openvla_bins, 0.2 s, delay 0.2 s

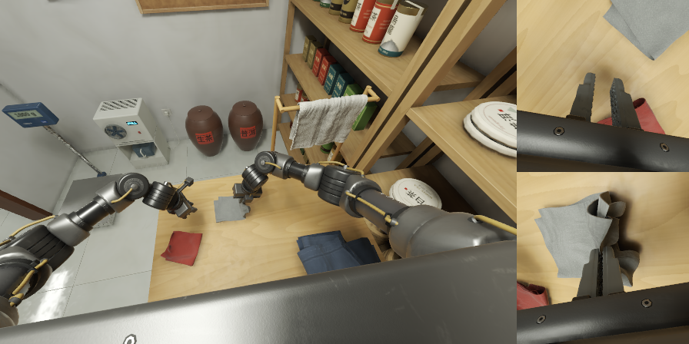R -73 125 841, -30 52 80, 94 2 33, 3. L -273 145 780, 16 34 93, 65 67 -36, 20. Base. Head -9 54. Camera 1624, 0 -58 -81

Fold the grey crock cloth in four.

119 135 133 129 123 132 1 128 128 128 128 128 128 47 128 128 128 128 128
